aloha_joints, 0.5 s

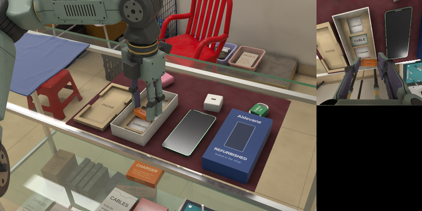R joints -36 114 70 114 58 99 -72, 563 -175 987, -5 4 -100, -21 -98 -3, 45. Torso joints 600. Camera 29 -542 1498, 67 41 -62, 48 -87 -6
[-0.632, 1.982, 1.227, 1.998, 1.009, 1.731, -1.260, 0.37, 0.600]

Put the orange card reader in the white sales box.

[-0.742, 1.996, 1.203, 2.097, 0.954, 1.689, -1.447, 0.31, 0.600]
